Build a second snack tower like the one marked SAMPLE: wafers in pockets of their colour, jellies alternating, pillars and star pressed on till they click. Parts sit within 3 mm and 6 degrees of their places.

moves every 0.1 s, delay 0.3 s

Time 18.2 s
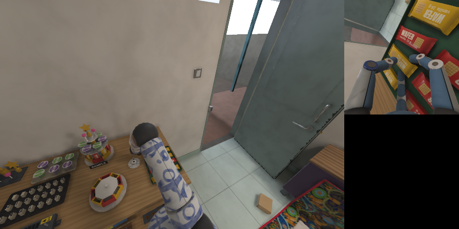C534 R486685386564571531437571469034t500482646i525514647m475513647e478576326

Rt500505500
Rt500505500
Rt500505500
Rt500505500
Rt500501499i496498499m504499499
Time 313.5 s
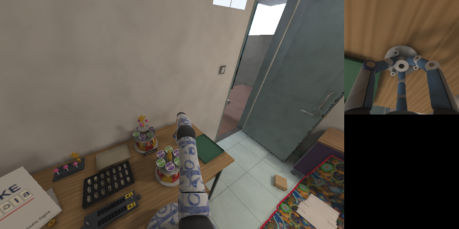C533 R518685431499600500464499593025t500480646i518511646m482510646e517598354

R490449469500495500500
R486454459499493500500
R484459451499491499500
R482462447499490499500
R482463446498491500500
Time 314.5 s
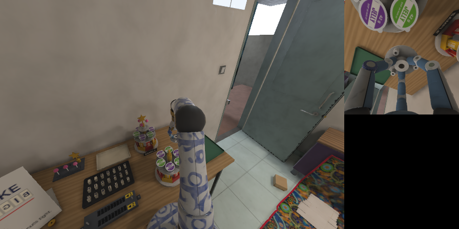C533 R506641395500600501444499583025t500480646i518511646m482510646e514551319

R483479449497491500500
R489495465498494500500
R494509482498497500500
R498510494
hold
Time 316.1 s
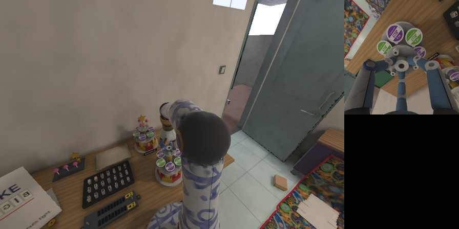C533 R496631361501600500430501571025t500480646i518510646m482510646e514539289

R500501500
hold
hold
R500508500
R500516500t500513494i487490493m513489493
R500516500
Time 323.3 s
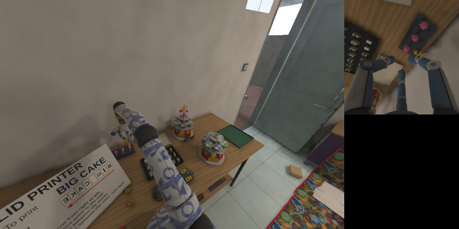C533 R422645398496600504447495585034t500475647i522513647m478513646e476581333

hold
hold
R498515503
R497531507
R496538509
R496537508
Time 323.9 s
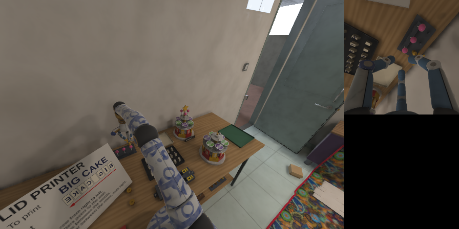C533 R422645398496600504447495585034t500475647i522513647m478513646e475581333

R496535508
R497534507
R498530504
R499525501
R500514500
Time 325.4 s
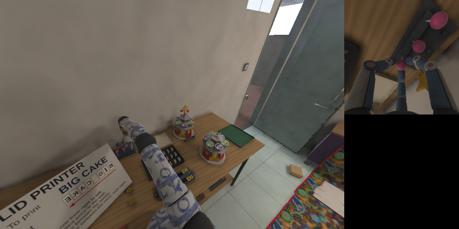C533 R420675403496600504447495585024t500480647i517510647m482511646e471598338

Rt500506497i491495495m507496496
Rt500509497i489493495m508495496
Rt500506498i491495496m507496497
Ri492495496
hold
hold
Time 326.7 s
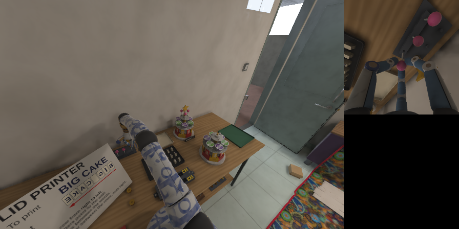C533 R423666403496600504447495585019t500483646i514508647m484509646e473593337

R561482498500499498500t500509496i489493494m510494495
R561483499
R561483499499500498500
R561483499499500497500
R562483499499499497500
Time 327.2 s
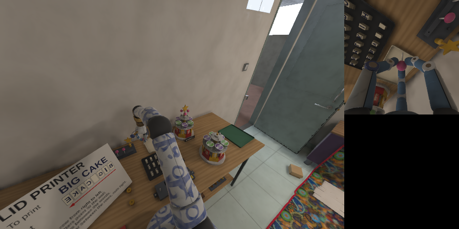C533 R451654403498600505446495584018t500483646i514508646m484509646e489570333

R561483500
R561483500500499498500
R561483499
R560483499500500498500
R561483499500500497500
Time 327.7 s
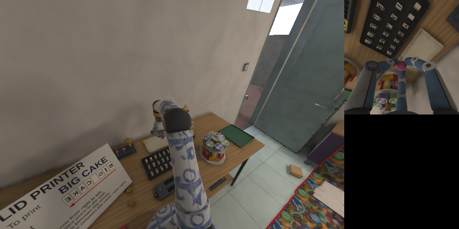C533 R484644403501600505445496583018t500483646i514508646m484509646e504558327

R561484499
R560484499499499498500
R561483500499499498500
R561483500500499498500
R560484499
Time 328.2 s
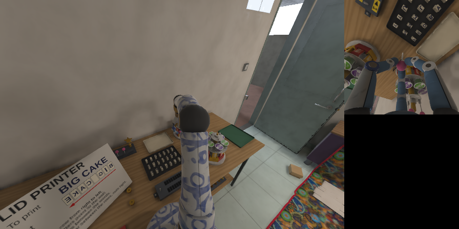C533 R517636402504600506444498583018t500483646i514508646m484509646e517552321

R561484499500500498500
R560484499500500497500
R559486499i490494495
R555490499500499498500
R540498500
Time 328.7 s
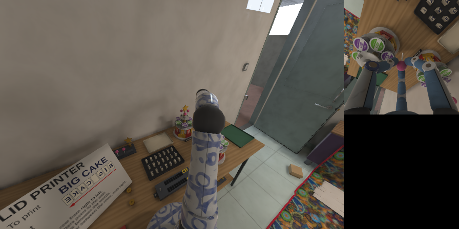C533 R551627402507600505443499582018t500483646i514508646m484509646e528552320

R524504500
R511503500501500499500
hold
R500500499
hold
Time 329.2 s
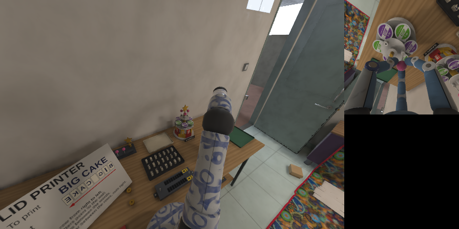C533 R572624401509599505442501581018t500483646i514508646m484509646e537556323

R499500500
R497500500
R496501501499500499500
hold
R499500500500500500500
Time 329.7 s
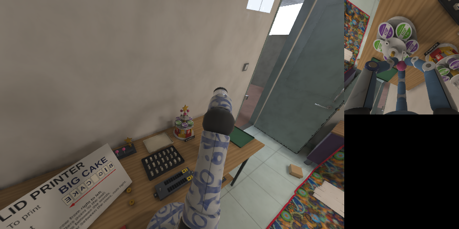C533 R572624401509599506442500581018t500483646i514508646m484509646e537556322

hold
Rm511493494
hold
R500500500502500499500
R500500499504500498500t500505498i494496497m507495496
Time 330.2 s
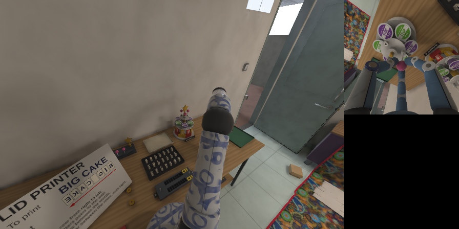C533 R572625401510599506442501582018t500483646i514508646m484509646e536556323

R499499499504500498500
hold
hold
hold
R500500501499500500500
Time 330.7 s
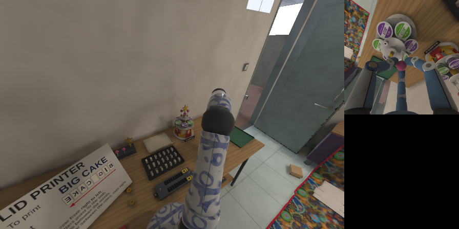C533 R571625401512599510442499582019t500483646i514508646m484509646e535554320

R501501501498500500500
R501501501
R500501500
R500501500
R500502501
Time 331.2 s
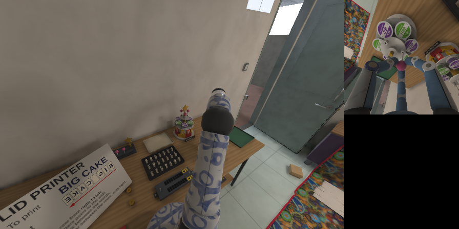C533 R572625401512599508442500582019t500483646i514508646m484509646e535554321

hold
R500501500
R500503500
R500504500
hold
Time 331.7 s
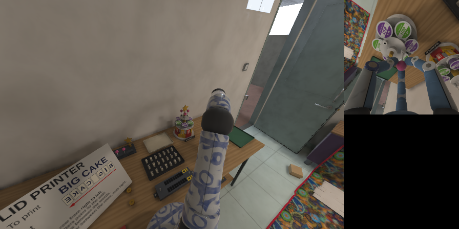C533 R572626402512599508442500582019t500483646i514508646m484509646e535555321

R500501499
hold
hold
R499500500499500499500
R499502501
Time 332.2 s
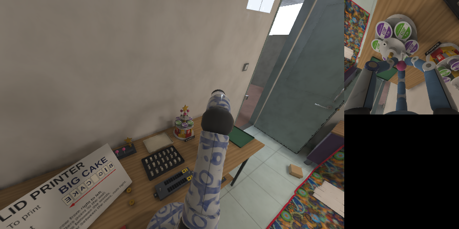C533 R572627402512599508442500582019t500483646i514508646m484509646e535555322

R499503501499500498500
R499504500
R499503500499500499500
hold
R499500501
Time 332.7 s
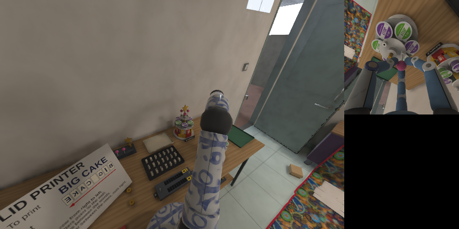C533 R571628402514599507442503582019t500483646i514508646m484509646e535555322

R499500500
Rt500506497i495495497m507496496
hold
Rt500505498i496497498m506497497
Rt500502500i498499500m502499500
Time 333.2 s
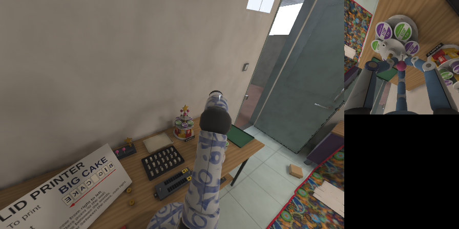C533 R571629402515599506442504582019t500483646i514508646m484509646e534556323

Rt500499500i500501500m499500500
Rt500499500i500501500m498500500
Rt500498500i501501500m498500500
Rt500498500i502501500m498501500
Rt500496500i503502500m497502500
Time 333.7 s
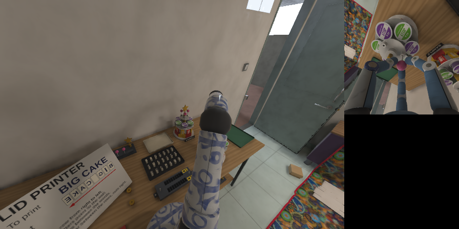C533 R571629402515599506442503582021t500482647i516509647m483510646e534555323

Ri504503499
Rt500497500
hold
Rm500500501
hold
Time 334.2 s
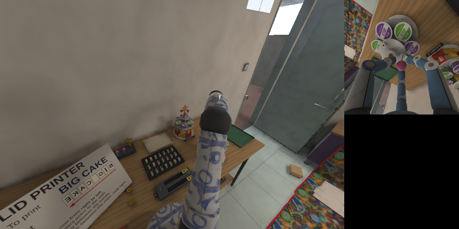C533 R571629402515599506442503582029t500477647i519511646m480511646e534555323

hold
R500496500
R500492500t500499500i501501501m499501500
R498485500
R493481500
R480484499501502501500i501500500
R466493499501503501500
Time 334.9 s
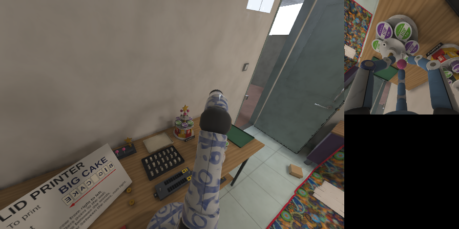C533 R571627402515599506442503582032t500476647i520512646m479512647e534555323

R456502499500503502500
R449510498500503502500
R443515498500504503500
R438517498500505503500
R437517498500505503500
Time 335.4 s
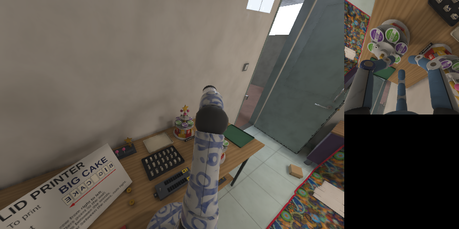C533 R558622402513599507445502583034t500475647i522513647m478512647e529552320

R437517497501504503500
R436518497501504504500
R435518498500505504500
R436519498500505503500
R437518498501504503500
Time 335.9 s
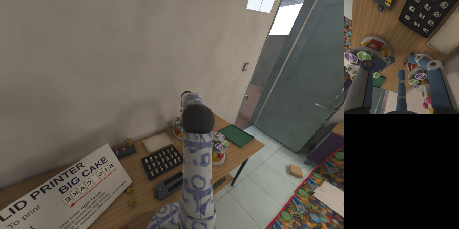C533 R524631400509599507452499588034t500475647i522513647m478513647e518550317

R436518498501504504500
R435518498500504504500
R436518498500504503500
R436518497501505503500e477515511
R437518497501505503500e476517511
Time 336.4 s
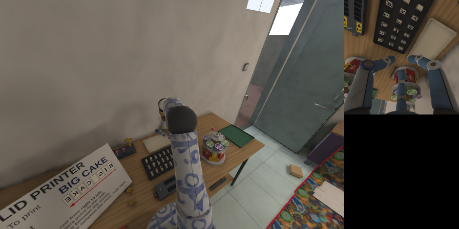C533 R489641399504600507460495592034t500475647i522513647m478513647e506553321

R436519498501504504500
R436519498500504504500
R436519498500505504500
R437518498501504503500
R437519498501504503500
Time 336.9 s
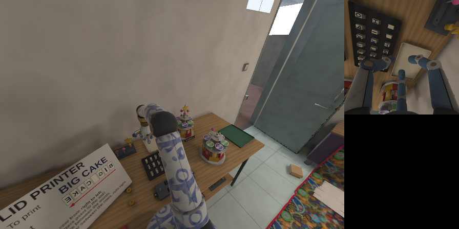C533 R454651398500600507468493595034t500475647i522513647m478513647e492563327

R439520498501504504500
R446521499501504504500
R462519499
R478516500501501502500
R491509501
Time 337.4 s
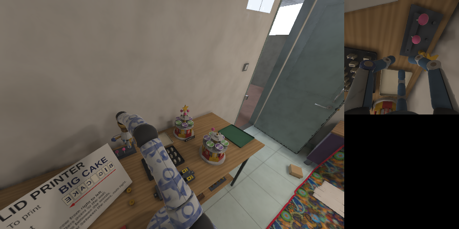C533 R420661397495600507477492597034t500475647i522513647m478513647e473582332

R498502501500500501500
hold
hold
R499506503
R498512504
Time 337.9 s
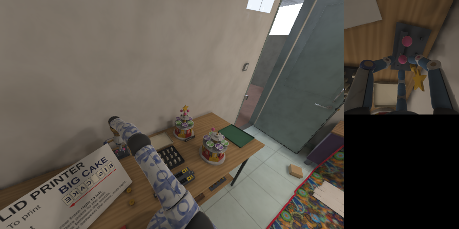C533 R408668396493599507480491598034t500475647i522513647m478513647e466593333

R499515503
R500514501
R501508500
R500503500
hold
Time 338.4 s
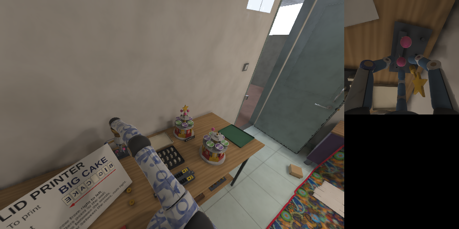C533 R408672398493599507480492598034t500475647i522513647m478513647e466597334

Rt500503500i497498500m503498500
Rt500505500i495497500m505497500
Rt500505500
Rt500505500i495497500m505497500
Rt500505500i495497500m505497500
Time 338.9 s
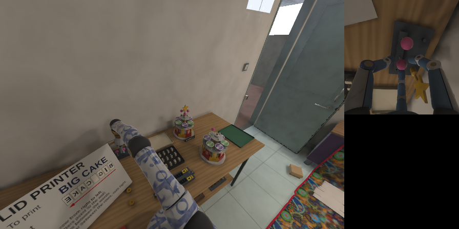C533 R408675398493599507480491598033t500476647i521512647m479512647e465598334

Rt500505500i495497500m505497500
Rt500502499i497498498m503498498
Rt500505497i492496495m508496495
Rt500508495i488493493m512493493
Rt500509496
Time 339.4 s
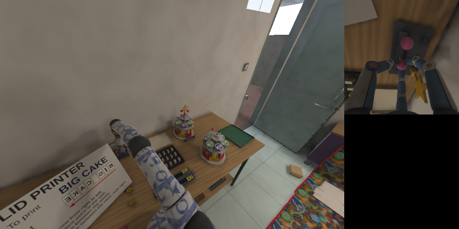C533 R408674398493599507480491598020t500482647i516509648m484509648e465598334

hold
hold
hold
R500493501
R501484501
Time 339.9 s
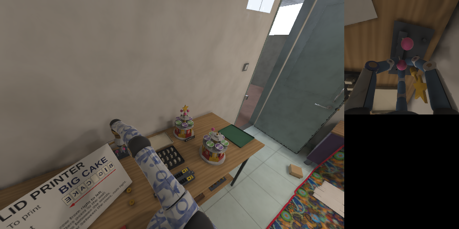C533 R408675398493599507480491598018t500483646i515509646m485508647e465598334

R506470501
R514458500
R531458499501500500500
R547466498
R558475497500499500500
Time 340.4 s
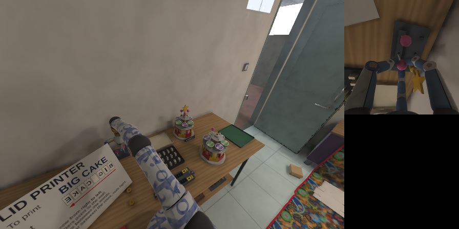C533 R409668398493599507480491598018t500483646i515509646m485508647e467594333

R563482497500499500500
R565485497
R565486497500500500500
R565486497500499500500
R566486497
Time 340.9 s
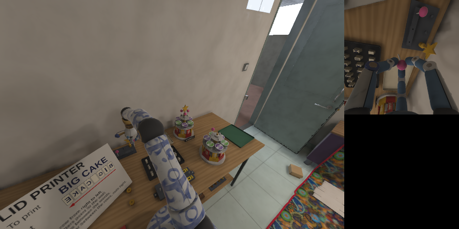C533 R433651397492599509479489597018t500483646i515509646m485508647e484568327

R566486497500499499500
R565486497
R565486497500500500500
R566486498500500500500
R566486498500499500500
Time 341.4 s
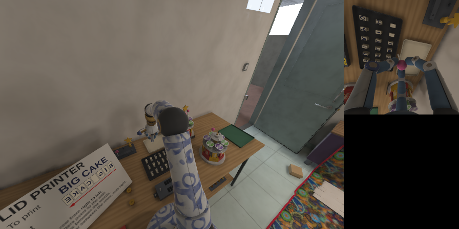C533 R469644395491599511478487597018t500483646i515509646m485508647e503552319

R565486497
R565487497500499500500
R564487497
R565487497501500500500
R565486497
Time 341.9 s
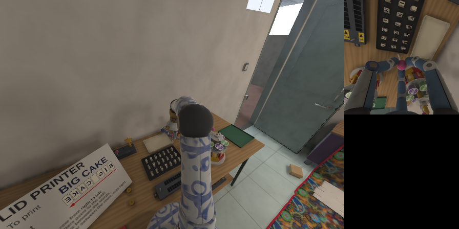C533 R504637394490599512477486596018t500483646i515509646m485508647e517546311

R565486497
R564487498501499499500
R564487498501499500500
R565487497
R563489497501499500500
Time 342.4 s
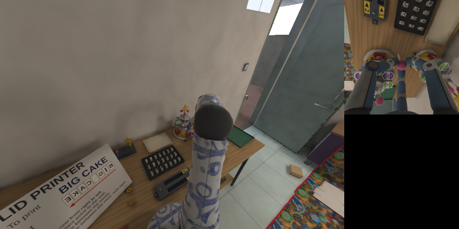C533 R540629392489599513476485596018t500483646i515509646m485508647e527545309

R558493497
R543500498
R525505499
R510504500
hold
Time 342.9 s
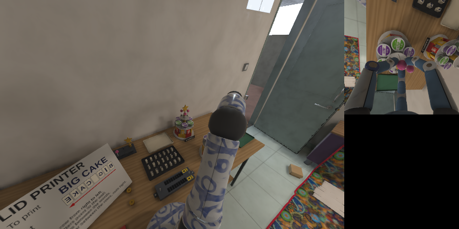C533 R574623390488598514474483595018t500483646i515509646m485508647e539550313

R500500500
Ri488494494m512495494
hold
R499501500501500501500
R498501499502500502500
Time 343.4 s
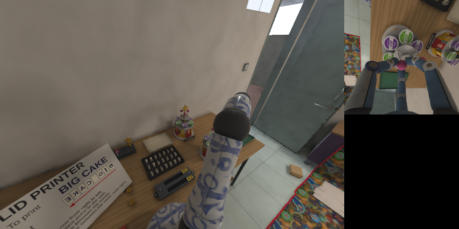C533 R581624390489598515474483595018t500483646i515509646m485508646e543552315

R499501499
R500501500
R500502501
hold
R500501500
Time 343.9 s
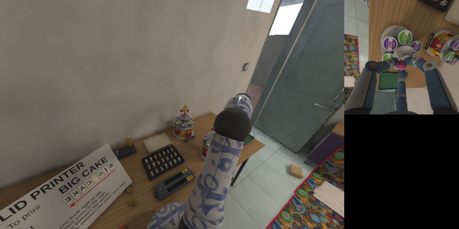C533 R580625390487598516475481595018t500484646i515509646m486509646e543552314

R500501500
R500503500
R500504500
hold
hold
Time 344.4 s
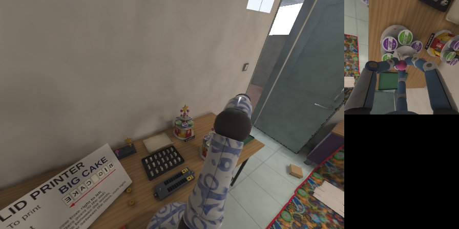C533 R580626390487598516475481595018t500484646i515509646m486509646e543552314

hold
R500501498501500501500
R500503497502500501500
R500503497503500500500
R501503498502500500500
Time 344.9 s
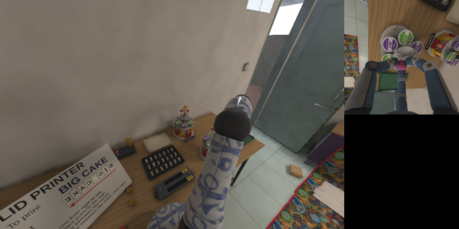C533 R580627390487598516475481595018t500484646i515509647m486509646e543552314

R501503499
R500502500501500500500
hold
hold
Ri488495494m511494494
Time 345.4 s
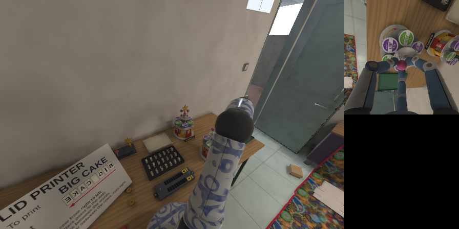C533 R580629389486597520475477594018t500484646i515509647m486509646e543551312

R500500500
Rt500506498i491496496m508495496
Rt500502499i497498499m503498499
Rt500499500i501500500m500501500
Rt500499500i501500500m499501500
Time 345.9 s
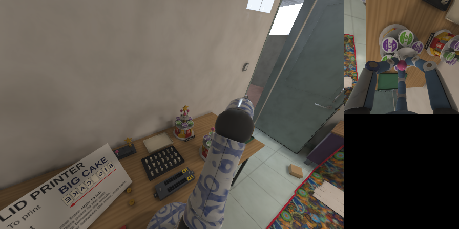C533 R580629389486597520475477594018t500484646i515509646m485509646e543551312

Rt500498500i502501500m499501500
Rt500498500m498501500
Rt500495500i504502500m496502500
hold
hold
Rt500498500
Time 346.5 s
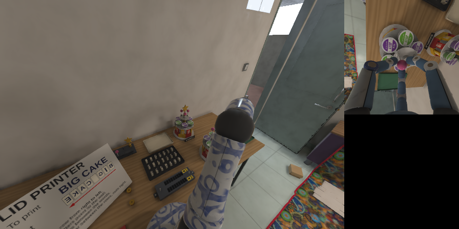C533 R580629389486597520475477594023t500481647i518510647m483510647e543551312

Rt500499500
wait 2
R500498500
R500496500
R500493500
R500490500t500499500m499500500
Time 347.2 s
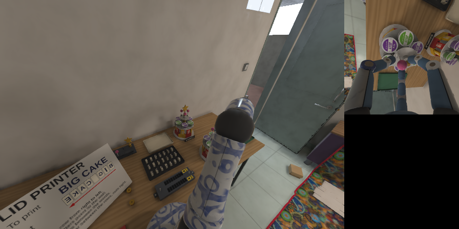C533 R580629389486597520475477594032t500476647i521512647m480512647e543551312

R498487500
R495485500
R489486500
R483489500
R477493500
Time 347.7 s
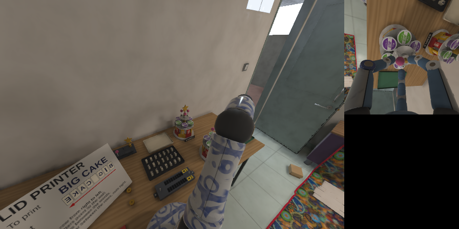C533 R580623389486597520475477594033t500475647i521512647m479512647e542550311

R473497501499500500500
R466501501
R459504501499501501500
R450506501
R443508501499500500500
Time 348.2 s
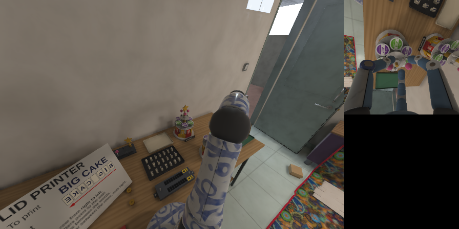C533 R568620389487597520475477594033t500475647i521512647m479512647e537547308

R439509501
R437509501499501500500
R437509501
R436509502
R436509501499500500500
